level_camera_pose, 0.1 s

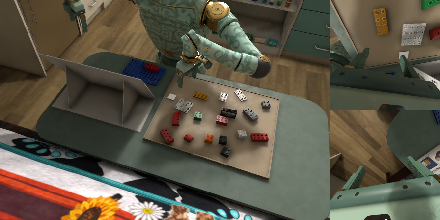R -392 774 1168, 0 100 0, 64 0 -77, 110. L 116 877 904, -1 100 2, -72 1 -69, 80. Base. Camera 957, 2 77 64, 100 -2 0
R402693542500600500564500423110 L529719476499600502428501431080 B500500500

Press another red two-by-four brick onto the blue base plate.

L539719467500600501422501438080
